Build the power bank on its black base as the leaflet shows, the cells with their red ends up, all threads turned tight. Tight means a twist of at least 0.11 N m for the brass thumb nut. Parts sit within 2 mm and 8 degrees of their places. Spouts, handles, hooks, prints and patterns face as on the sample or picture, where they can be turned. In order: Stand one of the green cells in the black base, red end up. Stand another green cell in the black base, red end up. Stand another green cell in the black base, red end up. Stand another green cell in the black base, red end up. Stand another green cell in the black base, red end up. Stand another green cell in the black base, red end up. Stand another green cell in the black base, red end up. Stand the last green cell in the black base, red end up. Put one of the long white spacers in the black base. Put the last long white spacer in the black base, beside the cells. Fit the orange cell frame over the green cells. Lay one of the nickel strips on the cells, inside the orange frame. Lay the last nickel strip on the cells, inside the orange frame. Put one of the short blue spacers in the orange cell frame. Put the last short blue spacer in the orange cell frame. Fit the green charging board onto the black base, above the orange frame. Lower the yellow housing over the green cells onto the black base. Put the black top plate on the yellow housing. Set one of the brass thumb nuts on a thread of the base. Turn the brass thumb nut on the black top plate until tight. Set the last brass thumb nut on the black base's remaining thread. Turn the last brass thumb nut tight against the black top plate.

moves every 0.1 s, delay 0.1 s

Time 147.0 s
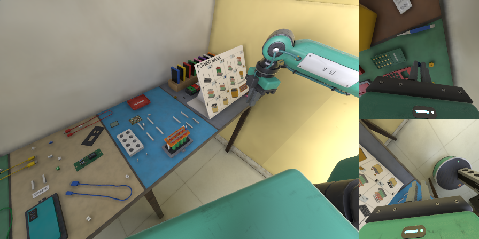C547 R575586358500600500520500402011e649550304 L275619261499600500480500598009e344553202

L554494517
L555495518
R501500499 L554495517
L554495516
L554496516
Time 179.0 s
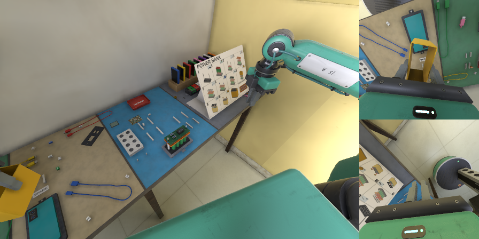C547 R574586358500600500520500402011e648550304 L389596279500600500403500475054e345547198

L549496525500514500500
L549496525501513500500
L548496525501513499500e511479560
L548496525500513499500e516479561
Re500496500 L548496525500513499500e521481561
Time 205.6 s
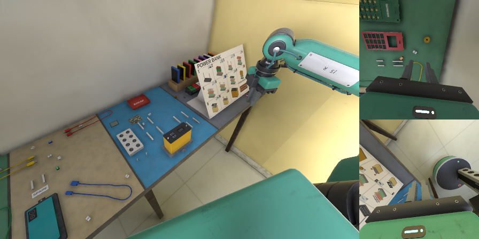C547 R575586358500600500520500402011e649549304 L291617279501600500447500585032e344552204

hold
hold
L502499500
hold
hold
L501499500
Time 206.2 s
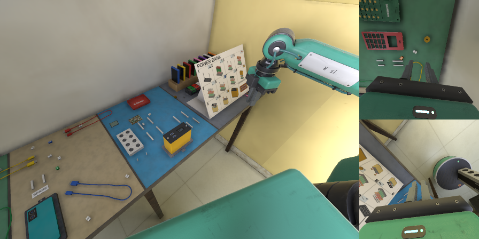C547 R575586358500600500520500402011e649549304 L291617279500600500447500585032e344552204

hold
L498499499500499500500
L482500494500492500500
L466504489500486500500
L465516489500486500500
L473525492500489500500
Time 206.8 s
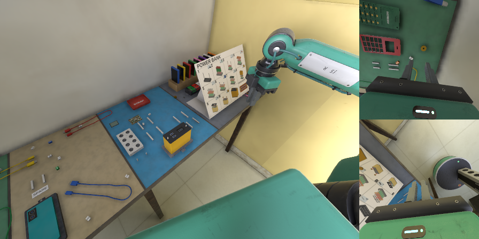C547 R575586358500600500520500402011e649549304 L281619277501600500436501577032e344553208

L485525495500494501500e499504516
L496518497
L501508498
hold
hold
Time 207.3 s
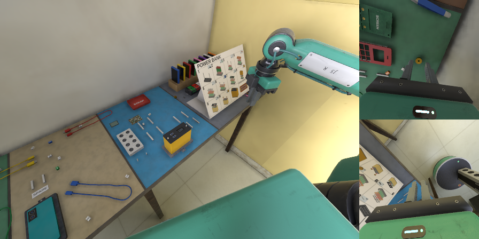C547 R575586358500600500520500402011e649549304 L276629275500600500430500572032e344555214

hold
L501507499500499500500
L501515497
L500515497500499500500
L500510499
hold
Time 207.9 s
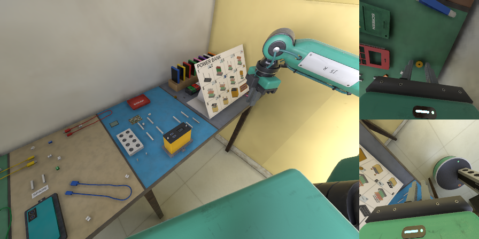C547 R575586358500600500520500402011e649549304 L276634274500600500429500571032e344556215

hold
L501498499500500500468
L501499499
hold
hold
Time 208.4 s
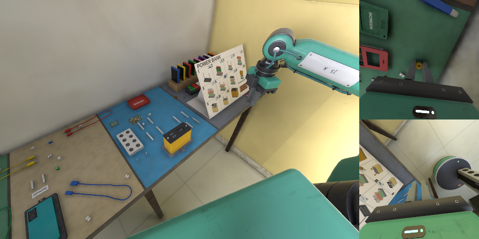C547 R575586358500600500520500402011e649549304 L276635274500600500429500571018e344557215

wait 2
L501488500
L502475500
L505461500500499500500
L513455501500497500500
L529464504500493500500
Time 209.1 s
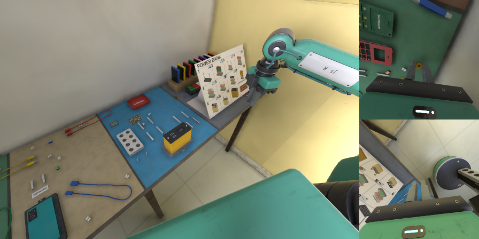C547 R575586358500600500520500402011e649549304 L277626275500600500429500570018e344554212

L545479507500490500500
L553489509500488500500
L555492510500488499500
L556493511500488499500
L556493511500487499500
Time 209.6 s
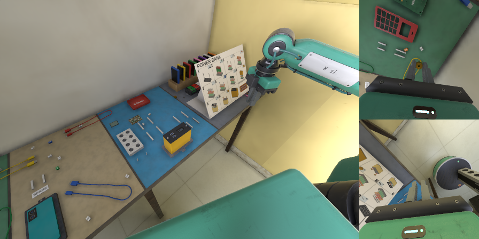C547 R575586358500600500520500402011e649549304 L299615279499600500418500557018e345552199

L556493510500487499500
L556494510500487499500
L556494510500487499500
L556494510500487499500e500497503
L557494510500488499500e500496507
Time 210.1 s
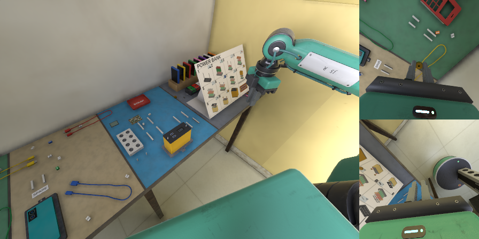C547 R575586358500600500520500402011e649549304 L328611285499600500407499536018e345553194

L556494510500488499500e499496511
L556493510500487499500e498496514
L555493511500487499500e498493519
L555493510500488499500e497495521
L555493510500488499500e498494526
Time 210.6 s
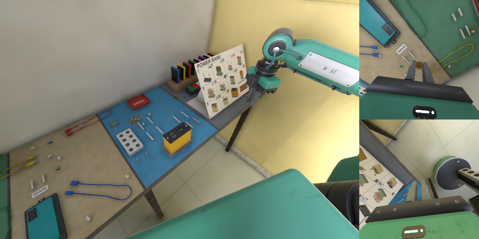C547 R575586358500600500520500402011e648549304 L357608291500600500401500513018e344550199

L555494510500487500500
L555493510500487500500
L555493510500488499500
L555493510500488499500
L555493510500487499500e504488543
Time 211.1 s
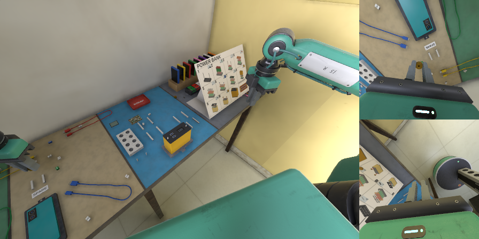C547 R575586358500600500520500402011e648549304 L387605297500600500400500490018e344547215

L554493509500487500500e507486546
L554493509500487500500e510486548
L555493510500488499500
L554493510500488499500
L554493510500487500500
